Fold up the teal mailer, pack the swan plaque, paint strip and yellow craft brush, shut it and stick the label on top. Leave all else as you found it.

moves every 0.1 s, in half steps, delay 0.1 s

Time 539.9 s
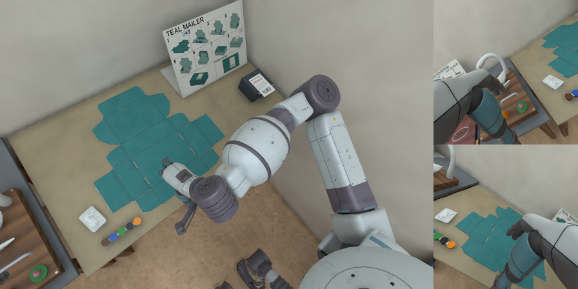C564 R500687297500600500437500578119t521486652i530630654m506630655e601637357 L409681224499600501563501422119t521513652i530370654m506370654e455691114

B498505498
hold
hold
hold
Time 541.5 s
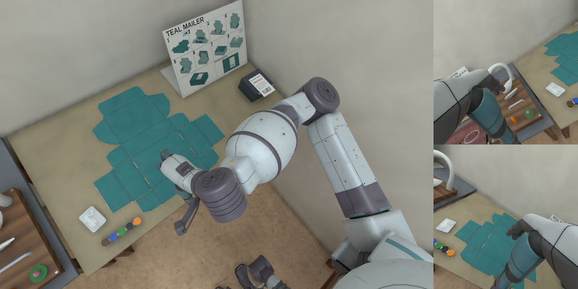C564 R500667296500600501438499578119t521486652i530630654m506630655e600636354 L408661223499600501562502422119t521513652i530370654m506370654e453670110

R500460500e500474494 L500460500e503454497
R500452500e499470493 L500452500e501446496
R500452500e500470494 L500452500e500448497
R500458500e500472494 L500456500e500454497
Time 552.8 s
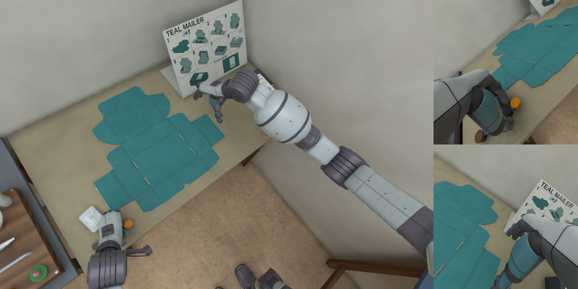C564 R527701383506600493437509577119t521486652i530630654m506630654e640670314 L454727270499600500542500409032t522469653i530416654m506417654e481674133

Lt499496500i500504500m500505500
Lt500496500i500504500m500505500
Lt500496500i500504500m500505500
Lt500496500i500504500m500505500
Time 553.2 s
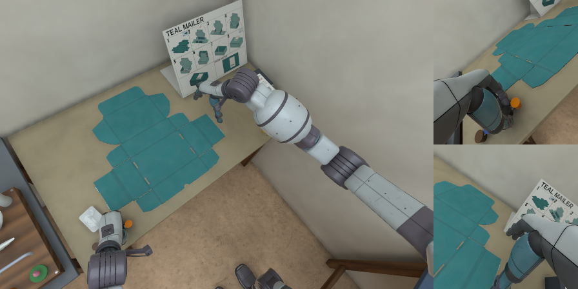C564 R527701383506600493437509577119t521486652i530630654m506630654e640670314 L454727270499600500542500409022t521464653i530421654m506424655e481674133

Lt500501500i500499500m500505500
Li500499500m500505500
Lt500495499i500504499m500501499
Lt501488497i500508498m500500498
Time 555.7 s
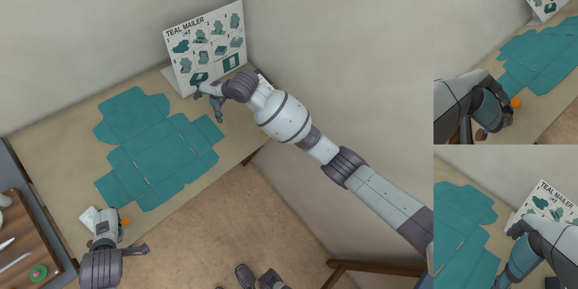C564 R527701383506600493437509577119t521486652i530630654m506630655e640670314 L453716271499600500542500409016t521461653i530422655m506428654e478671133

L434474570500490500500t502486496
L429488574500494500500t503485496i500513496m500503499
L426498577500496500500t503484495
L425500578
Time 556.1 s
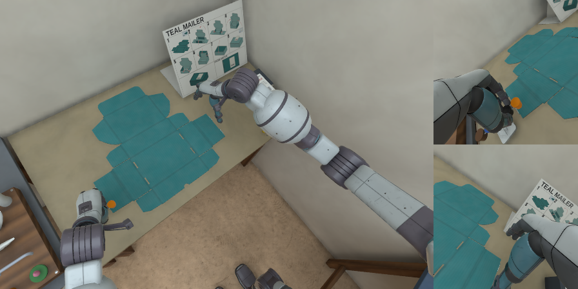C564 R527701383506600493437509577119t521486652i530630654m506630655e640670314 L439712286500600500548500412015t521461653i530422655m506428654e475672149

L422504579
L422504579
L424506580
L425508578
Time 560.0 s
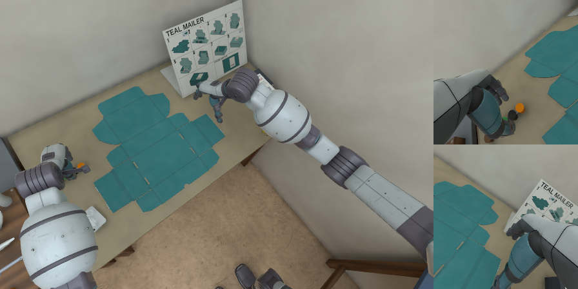C564 R527701383506600493437509577119t521486652i530630654m506630655e640670314 L406715321499600500549501413050t521477653i530407654m506407654e472659197

L577470477494488495500
L588484470492484494500
L595494468491482493500
L589496468491482493500
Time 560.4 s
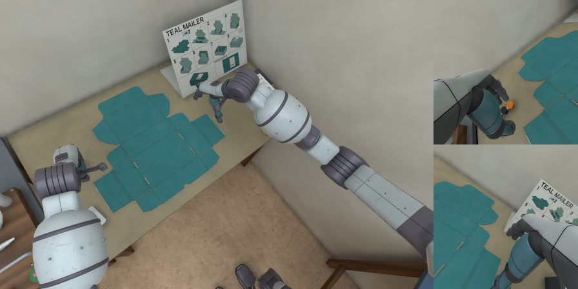C564 R527701383506600493437509577119t521486652i530630654m506630655e640670314 L422708317501600497556497417050t521477653i530407654m506407654e473665188

L556498481494488495500
hold
hold
L499502502
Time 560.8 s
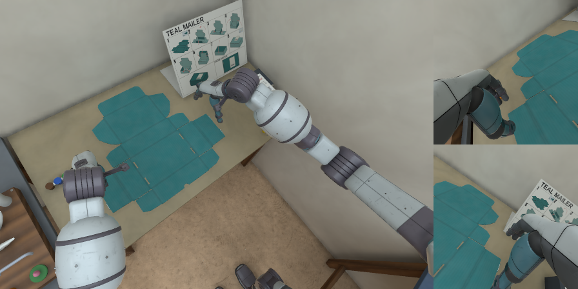C564 R527700383506600493437509577119t521486652i530630654m506630655e640670315 L434708312505600494563492423050t521477653i530407654m506407654e476669184

L500500500
hold
hold
L500498500
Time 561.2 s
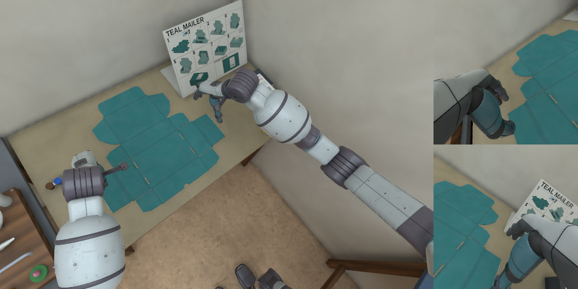C564 R527701383506600493437509577119t521486652i530630654m506630655e640670315 L434708312505600493563492423050t521477653i530407654m506407654e476669185

hold
L500500500
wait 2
R495538506t500503501i500497501m500497500 L500526500t500503500i500497500m500497500
R488576511t500506501i500493501m500493500 L502552501t500507500i500493500m500493500
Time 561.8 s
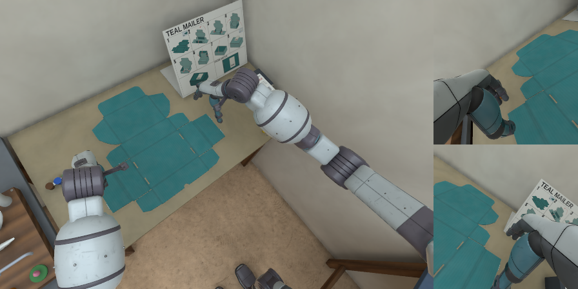C564 R527701383506600493437509577119t521486652i530630654m506630654e640670314 L434708312505600493563492423050t521477653i530407654m506407654e476669185

R490592510500502500500t500509501i500491501m500490500 L502562501t500510500i500490500m500490500
R490570510t500510500i500491500m500489500 L500548503t500509500i500491500m500491500
R495552506503500502500t500510500i500491500m500490500 L500536500
R500548500t500511500i500490500m500490500 L504536498
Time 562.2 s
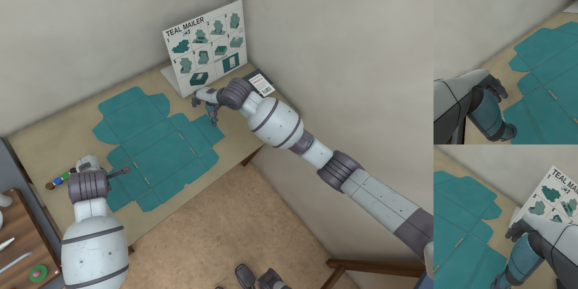C564 R525716385506600493438509578102t522496653i530619655m506620654e638673311 L434718312505600493563491423070t521487653i530397654m506397654e478672185

R502544497t500506500i500490500m500490500 L501534498
R500538500t500506500i500497500m500495500 L500532500
R497524500t500505500i500497500m500496500 L498522499
R500510500m500499500
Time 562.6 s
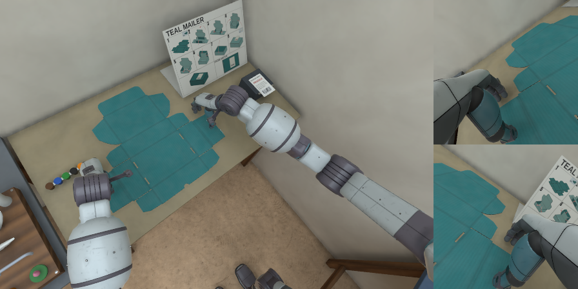C564 R525725385505600494438508578081t522506653i530608655m506608654e638676309 L434725312505600493563491423074t521489653i530395654m506395654e480674185

R500500500t500514500i500490500m500495500 L500498500
Rt500501500i500499500m500499500
hold
hold
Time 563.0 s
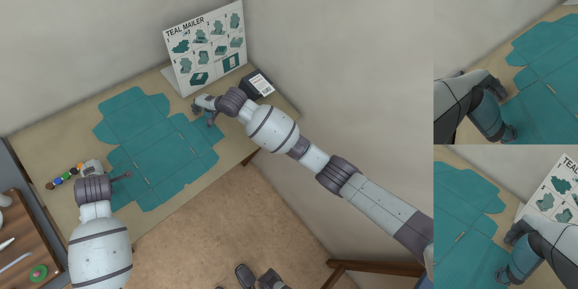C564 R525726385505600494438508578069t522515653i530603655m506605654e637676308 L434726312505600493563492423074t521489653i530395654m506395654e481674185

L499502502
hold
hold
hold
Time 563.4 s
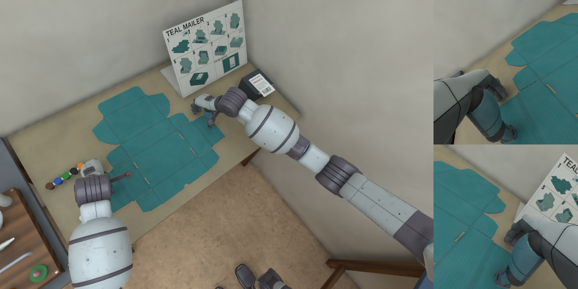C564 R525727385505600494438508578074t521511653i530606655m506605654e637676309 L434727312505600493563492423074t521489653i530395654m506395654e481674185

L500502500
R498504499 L497504500500502500500
R500506497 L497506500
R500506497 L498506499
R500504500 L501506498
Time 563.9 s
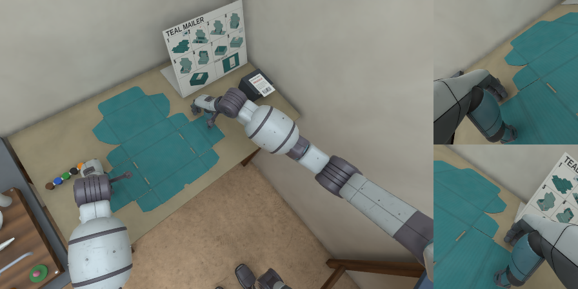C564 R525727385505600494438508578074t521511653i530606655m506605654e637676308 L434728312505600493562492422074t521489653i530395654m506395654e480674185

R500506500 L501506498
R506508492 L506508492
R517508478 L516508480i499500500
R529506464 L529506464
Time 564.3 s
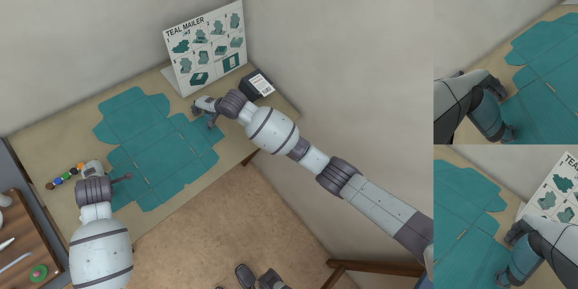C564 R526729384505600494438508578074t521511653i530606655m506606654e638677308 L435728312505600494562493422075t521489653i530392654m506394654e481674184

R535504456 L537504453i500503501
R539502451i500499500 L541504448497500498500i500504501
R540502450 L541502448
R540502450 L541502448
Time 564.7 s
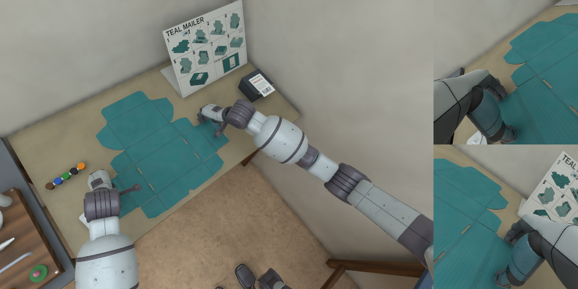C564 R533729375505600494438507578075t521511653i530606655m506606654e648681304 L442728302504600494562493422075t521489653i530393655m506394654e482678174

R541500448m500499500 L541502448i500503500
R542500447 L542502447
R542502447 L541500448
R539502451 L539500451
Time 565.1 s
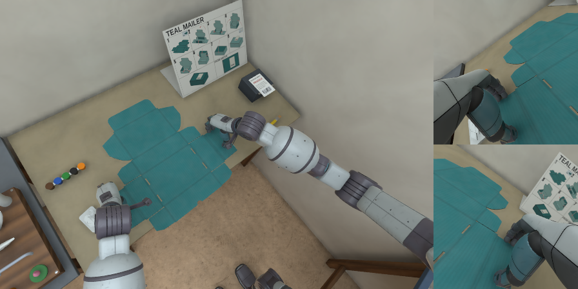C564 R543729363504600494438507578074t521511653i530605655m506606654e662684297 L452728290505600494562493422074t521489653i529396655m506394654e484681159

R535502456 L535502456
R529504464 L530502462i501500500
R524504470 L525502471
R516504480i500500499 L516504480i500499499
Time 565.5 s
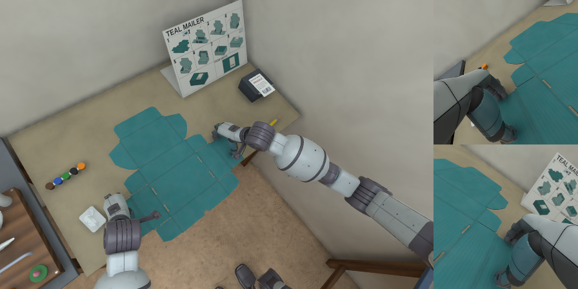C564 R549730355504600494438507578074t521511653i530605655m506606654e669685294 L458728283505600494562492422074t521489653i530396655m506394654e485682152

R507504491 L507502491
Rm500499500 Li500498500m500501500
hold
hold
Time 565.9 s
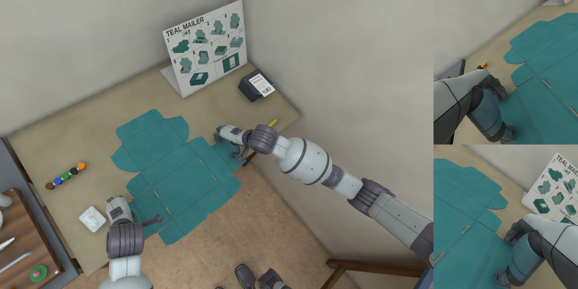C564 R550730353505600494438507578074t521511653i530605654m506606654e671686292 L459728281505600494562492422074t521489653i530395654m506394654e486682149

R501504498i500500501 L501504498m499501500
R504504495 L504504495
R506506492 L505504494
R507506491 L506506492
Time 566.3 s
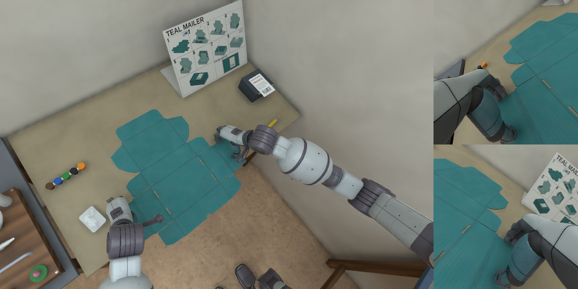C564 R551730353504600494438507578074t521511653i530605655m506606654e672686292 L460728280505600494562492422075t521489653i530395655m505394654e486682149

R505506494 L505506494m500502501
R502506497
Rm500498501
hold
Rm500497500 Lm501503500
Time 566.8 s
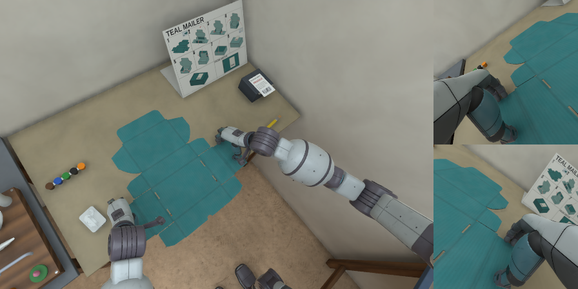C564 R552730352504600495438507578075t521511653i530606655m506606655e673686291 L460728280505600494562492422075t521489653i530394655m505394655e486682148

Re501492511
Re509476530
R498506499e516462544
Re515458548
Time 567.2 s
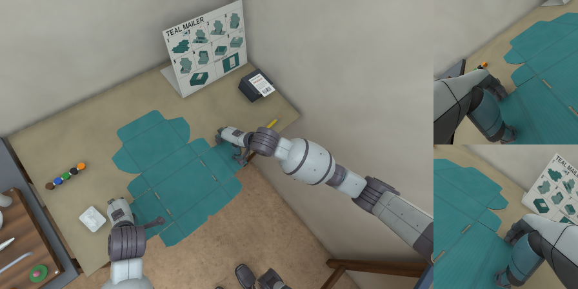C564 R552730352504600495438507578074t521511653i530605655m506606654e675684294 L460728280504600494562492422075t521489653i530395655m506394655e486682148

Re514456547
R500504497i501500499e512456546 L501504498
R498486499e508464535 L499486504498502499500m500503500
R497462498499500502500e505478522 L497462510500504497500
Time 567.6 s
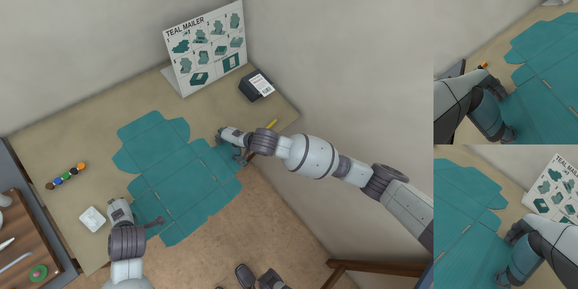C564 R552730351505600495438507578074t521511653i530605654m506605654e678675303 L460728279505600494562492422074t521489653i530395655m506395655e486682148

R496454479507502508500i500501500e520492498 L500456523500514497500m500501500
R504470450513502516500m500501500 L509476530501526496500m500498500
R507484427520502523500i499500501m500502500 L515492535501534496500
R509488418523502526500 L517498536501536496500
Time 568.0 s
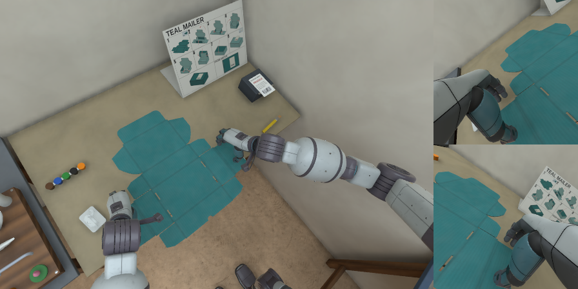C564 R551722345497600501439497579074t521511653i530606654m506604654e683673303 L461721285506600493551491414074t521489653i530394655m506396655e483679151

R508492412526502526500 L519500541502538494500
R507494414526502526500 L518504542502538494500
R507496414524502527500e548534410 L518504542502538494500
R507494414526502528500e544536402 L517502539504538495500
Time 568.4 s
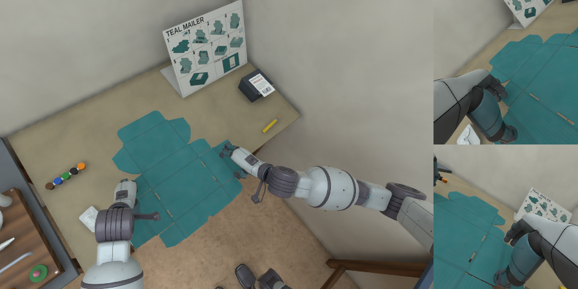C564 R552719328479596520443472577074t522511653i529605655m506606654e695679288 L465721293506599492525490404074t521489653i530394655m506395655e479676158

R507496414526502528500e540538389 L517502539504538495500
R507496414526502528500e533536378 L519504538502538494500
R507494414526502528500e529532370 L517500539502538494500
R507498414526504526500e524528363 L519502541502538494500
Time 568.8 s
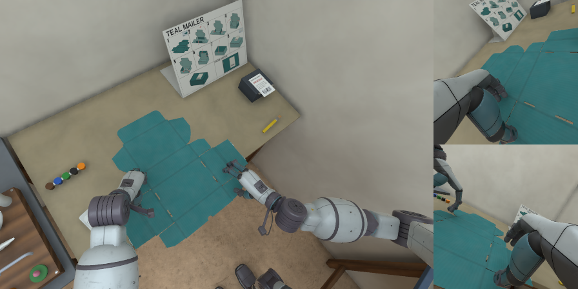C564 R553717311461584537453447571074t522511653i529605655m506606654e703686266 L469721301507599492497492400074t521489653i530394655m506395655e477674167

R505506420526504526500e514526363 L519504541502538494500
R500514429526504528500e504520373 L518500542504538495500
R495542445524504527500e491520399 L519506538502538494500
R484560462526504526500e474522439 L517500539501536496500
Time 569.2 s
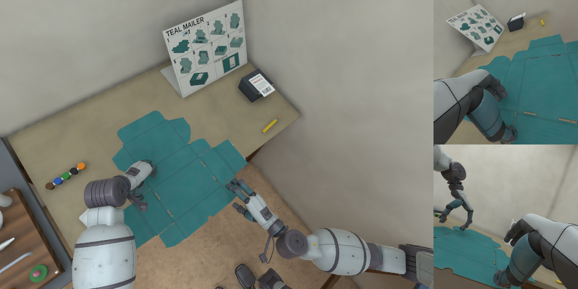C564 R554718296448568552467428560074t522511653i529605655m506606654e707691239 L473722310508599491469494405074t521489653i530394655m506395655e476671179

R475566483521502522500e462524480 L517504539501536496500
R469556504515502517500 L517504539501538496500
R464536525510500510500 L514504537501534496500
R463518537 L514508531502528497500
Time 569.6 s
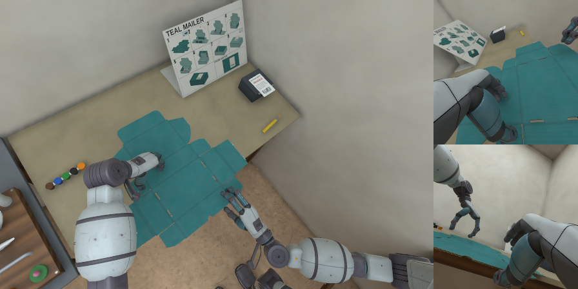C564 R548729295441552562479416550074t522511653i529605655m506606654e699696232 L476722318508599490444496417074t521489653i530394655m506395655e477668193

R472506532 L511518522501520498500
R488500516 L507524511500512500500
R496470505495500496500 L502528504
R494428508492498494500 L502528501
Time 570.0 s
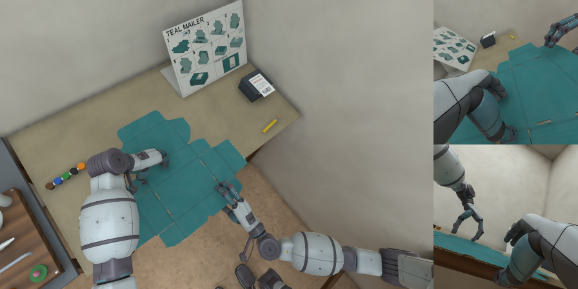C564 R543730300440551562479416549074t521510653i529605655m506606654e693699236 L478726322508599489434497425074t521489653i530394655m506395655e480666202

R488402516486498492500 L500520500500500500500
R483400522486498489500e494502498 L500518497
R476402530484496488500e484504533 Lm499498501
R470406538484496488500e476504573 Lm499497502
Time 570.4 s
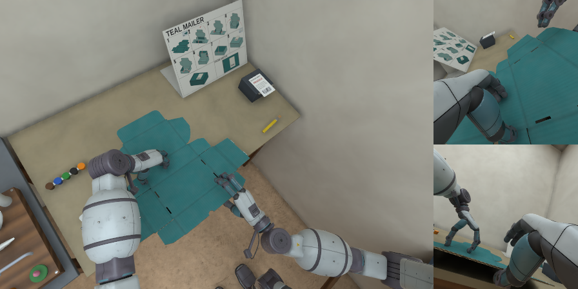C564 R540707304443562555472423558075t522510653i529605655m506606654e692699236 L479728322508599491434499425073t521489653i530394655m506396653e481667203

R465414544484496488500e463502598 Lm499497502
R457418550486496489500t500502500e450498614 Lt501500500m499496502
R452422557484496488500e438492617
R449430564484496488500e430488618 Lm499495502
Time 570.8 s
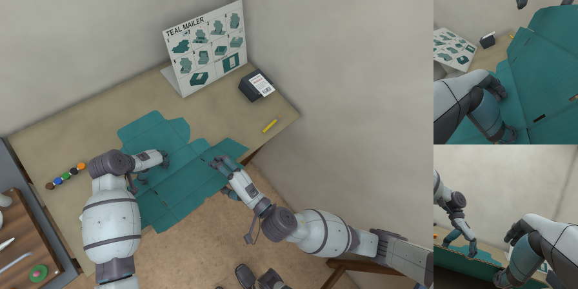C564 R533693312447570547465431564076t521509653i529605655m506606654e686699252 L479728322508599491433499425074t521490653i530395655m506397653e481667203

R445438569484496488500t500503500e422482614
R443450572484496488500t500504500e420478605 Lm499494502
R458462553489498491500e440482572 Lm499494503
R480484525e474492530 Lm499493503
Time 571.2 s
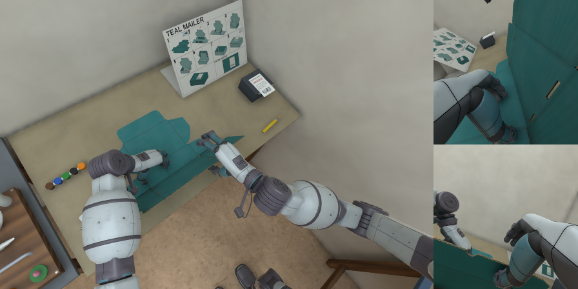C564 R522681326453580538458442569075t521510653i529605655m506606654e670696275 L479728322508599491433499425074t521489653i530394655m506397653e481667203

R510510487502500504500e516506482
R534528458508502509500e552516441 Lm499492503
R546542442513504510500e567520415 Lm499492503
R546548442514504511500t501502501e569518404
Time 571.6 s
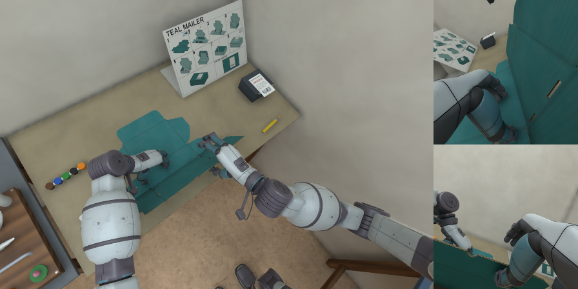C564 R526684321451578540460439569074t521511653i529605655m506606654e671696274 L479728322509599492434500425074t522490653i530394655m506396654e481667203

R542554447514504511500e565514399 Lm499491502
R540560450514502511500
R527544466509502507500t501501500 Lm500491502
R512522484
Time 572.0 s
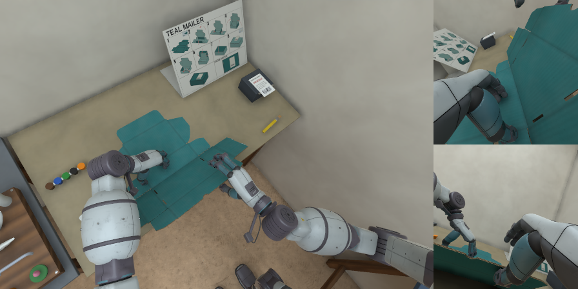C564 R535695309446569548466430563073t521512654i529605655m506606654e687699250 L479728322509599492434500425074t522490653i530394655m505396655e481667202

L498516499494500501500m500491502
R498504503 Lm500491502
Rt501499500m500499500 L501516498
R515506484t500498500i500497500m500496500 L499484502
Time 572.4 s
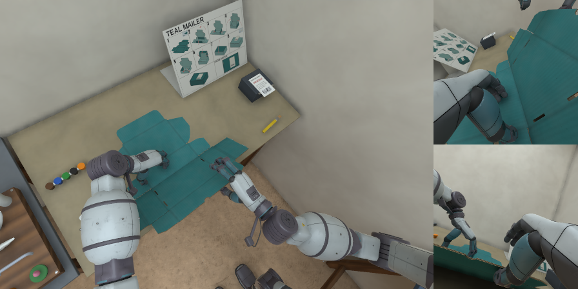C564 R535696309446569549467429563073t522512654i529605655m506606654e687699249 L478728322509599492434500425074t522490653i530394655m506395655e481667202

R537510463i500496500m500495500e545488466 L495438506m499490502
R555492469i500496500m500495500e560478479 L492404514496496502500m499498500
R562462498t500501500i501500500m500500499e563468511 L490396515499492502500m500506498
R557460528495498496500t500512499i500494499m500497499e557462548 L495426516497484500500m500507498
